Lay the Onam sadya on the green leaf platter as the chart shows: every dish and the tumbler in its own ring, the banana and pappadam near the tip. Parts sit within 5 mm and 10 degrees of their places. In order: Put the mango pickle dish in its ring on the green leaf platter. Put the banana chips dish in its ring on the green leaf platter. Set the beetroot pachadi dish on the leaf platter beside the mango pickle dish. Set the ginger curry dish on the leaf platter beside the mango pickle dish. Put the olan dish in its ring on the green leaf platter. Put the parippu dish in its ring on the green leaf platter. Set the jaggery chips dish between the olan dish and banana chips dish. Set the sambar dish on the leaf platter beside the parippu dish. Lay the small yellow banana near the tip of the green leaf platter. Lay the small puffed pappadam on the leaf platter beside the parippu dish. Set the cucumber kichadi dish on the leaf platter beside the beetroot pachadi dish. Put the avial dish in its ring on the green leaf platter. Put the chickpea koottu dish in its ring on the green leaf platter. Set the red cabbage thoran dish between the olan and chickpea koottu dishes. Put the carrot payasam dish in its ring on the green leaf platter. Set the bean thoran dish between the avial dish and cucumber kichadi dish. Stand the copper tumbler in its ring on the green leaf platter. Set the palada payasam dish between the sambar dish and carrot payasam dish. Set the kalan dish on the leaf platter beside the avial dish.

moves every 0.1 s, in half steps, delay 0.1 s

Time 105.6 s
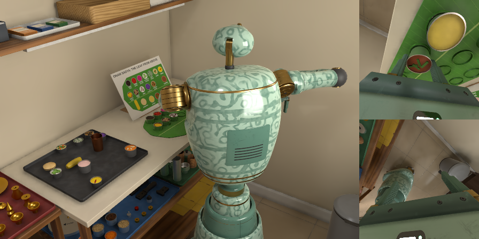C529 R624732683500600500597500525110e678662637 L523745718506598520405500531056e478692647

hold
hold
hold
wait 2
L499486499
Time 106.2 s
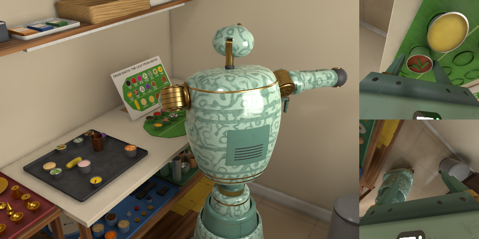C529 R624732683500600500597500525110e678662637 L523746718506598520405500531070e478692648

L497470497
L491452492
L484442482
L468452464497502500500
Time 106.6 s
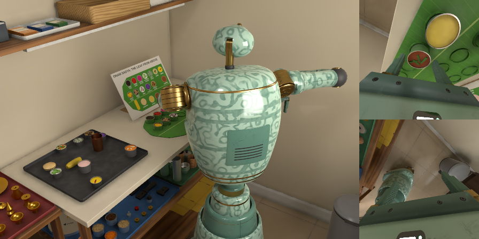C529 R624732684500600500597500525110e678662637 L522738717507598520405500531070e474690648

L451466449496504502472
L435482434496504502500
L426494423496504502500
L422500417494506500500
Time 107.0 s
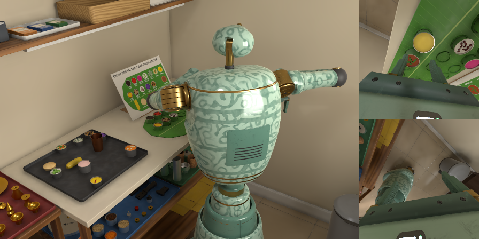C529 R624732684500600500597500525110e678662637 L508731702506598519406499534042e456691641

L423502415494506500500
L423502415494504500500
L422502417493504502500
L421502418494506503500
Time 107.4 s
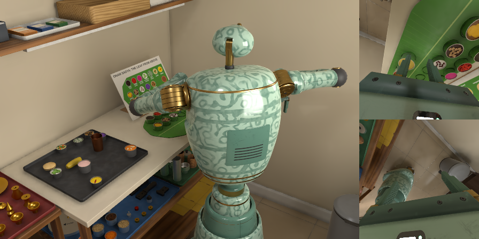C529 R624732683500600500597500525110e678662637 L491731684506599516407500537042e437691627

L422502417494506503500e432492418
L420502415494504500500e436488410
L421500418494504500500e440480406
L421500418494504503500
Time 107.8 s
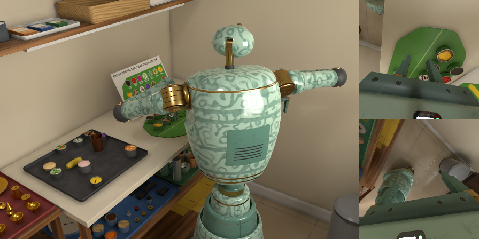C529 R624732683500600500597500525110e678662637 L476731669506599514408500540042e422688607

L419502417494506503500
L419502419494506500500
L416502422494504500500
L417502425496504502500
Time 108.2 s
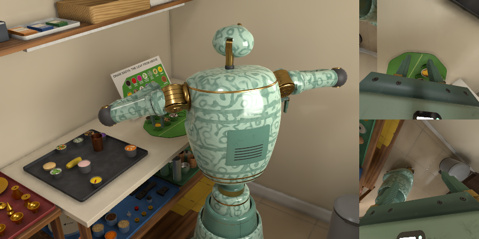C529 R624732683500600500597500525110e678662637 L456732649505599510410500544042e413677584

L415500424496506502500
L415500427496506502500
L412500430496504502500
L411500431496504502500
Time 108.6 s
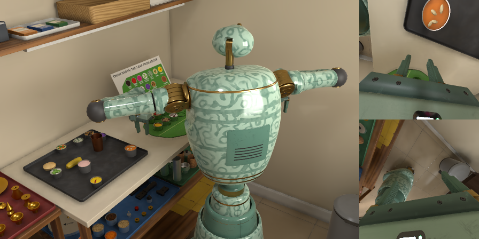C529 R624732683500600500597500525110e678662637 L440732635504600508412500547042e411657564

L408500431496504502500
L410500435496506502500
L407500438497506503500e521450460
L406500443497504503500
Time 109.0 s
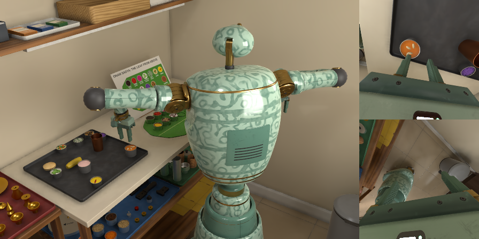C529 R624732683500600500597500525110e678662637 L420732620503600505414500551042e416641554

L403500443496504502500
L402500447496506502500
L399500453497506503500
L399500458497506503500
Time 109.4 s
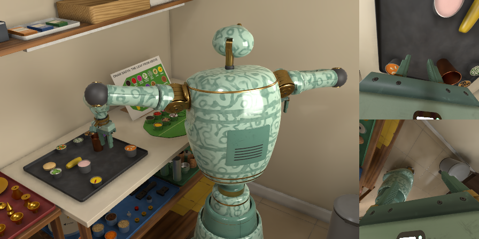C529 R624732683500600500597500525110e678662637 L398732608502600503416500554042e418638550

L400500461497506503500
L403500467497504503500
L409502475497504503500
L423504483497504503500
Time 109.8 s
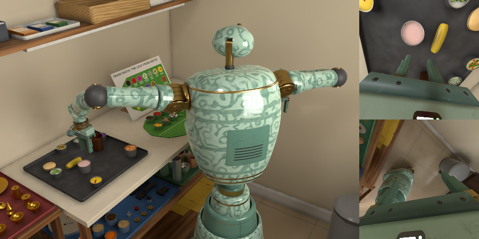C529 R624732683500600500597500525110e678662637 L376732600501600501417500556042e416643552

L440508488
L463514493497502503500
L483518498
L496512502
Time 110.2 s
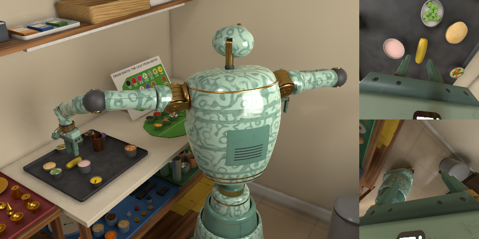C529 R624732683500600500597500525110e678662637 L365734598500600500419500558042e414648556

hold
hold
L500500500
hold
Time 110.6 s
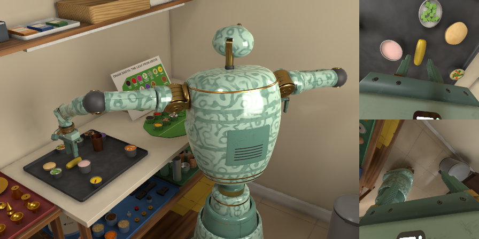C529 R624732683500600500597500525110e678662637 L364735598500600500419500558042e414649556

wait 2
L499514499
L499530499500498500500
L499544499
L497552497500498500500
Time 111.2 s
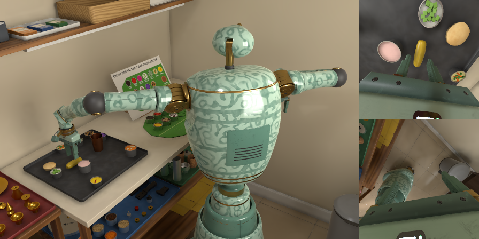C529 R624732683500600500597500525110e678662637 L364740598500600500418500557042e413652558

L499544499
L500530500
L501516499
L501508499
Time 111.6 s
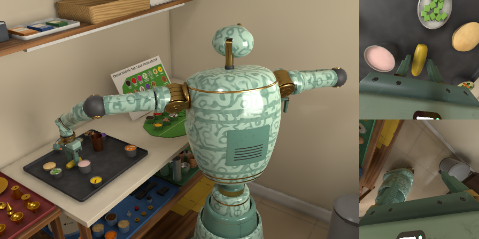C529 R624732683500600500597500525110e678662637 L363749598500600500418500557042e412656561

hold
hold
L500498500500500500497
hold
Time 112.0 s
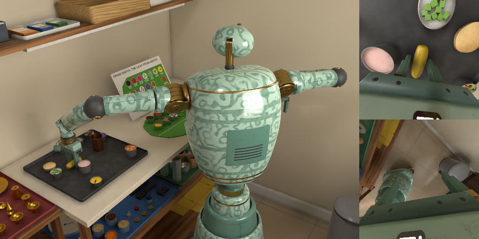C529 R624732683500600500597500525110e678662637 L364749598500600500418500557042e412656561

L500498500500500500497
hold
L500500500500500500497
hold
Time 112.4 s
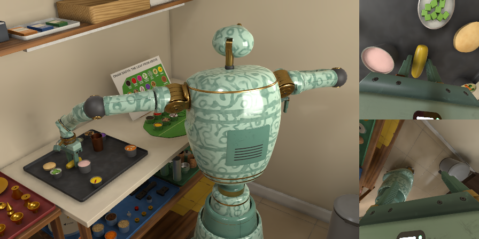C529 R624732683500600500597500525110e678662637 L363749598500600500418500557033e412656561

L500500500500500500497
hold
L500498500500500500497
hold
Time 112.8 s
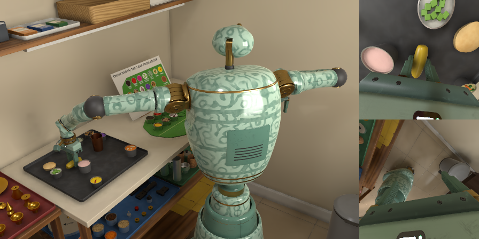C529 R624732683500600500597500525110e678662637 L363749598500600500418500557029e412656561

L501498499500500500497
hold
L500500500500500500497
L500500500500500500497
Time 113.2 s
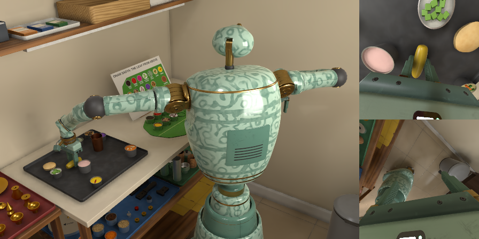C529 R624732683500600500597500525110e678662637 L364749598500600500418500557028e412656561

L500498500500500500497
hold
L500486500501500501497
L500470500
L503450500500502500500
L509438503
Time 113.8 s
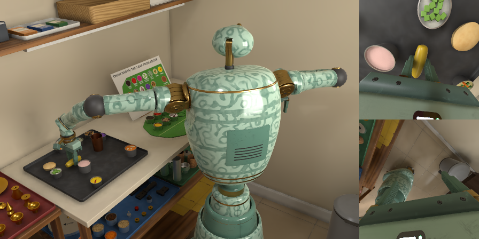C529 R624732683500600500597500525110e678662637 L364745598499600500418500557028e413652559

L524438509501508499500
L543448515501516499500e512468473
L563468526500522500500
L582484532500528500500
